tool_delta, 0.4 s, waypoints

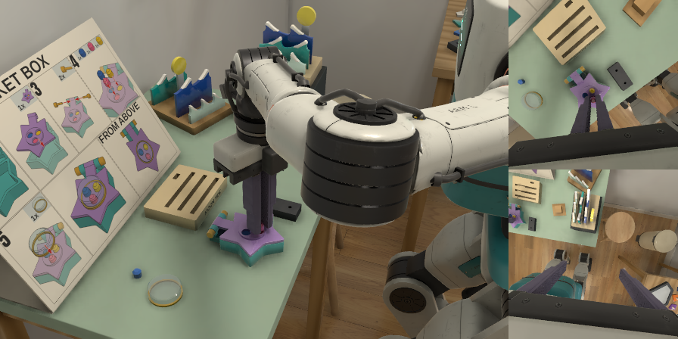R 242 305 1033, 0 100 0, 32 0 95, 128. L 4 579 640, 0 100 0, 78 0 63, 13. Base. Camera 630, 0 60 80, 100 1 0

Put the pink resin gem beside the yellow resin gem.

L500500507500500501497 B500500500
